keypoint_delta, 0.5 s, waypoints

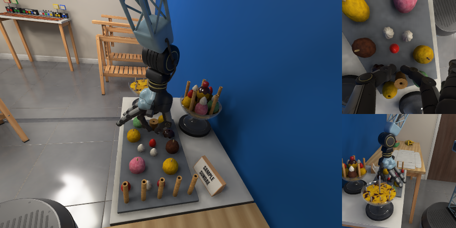R -20 410 457, -3 100 1, -98 -3 18, 9, tips 0 -19 175, 30 123 158, 0 13 177, -30 123 158. Camera 462, 7 59 81, 99 -12 0

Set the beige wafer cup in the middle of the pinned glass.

R526459523505511501402476501t500475501i500501499m500528502r500501499
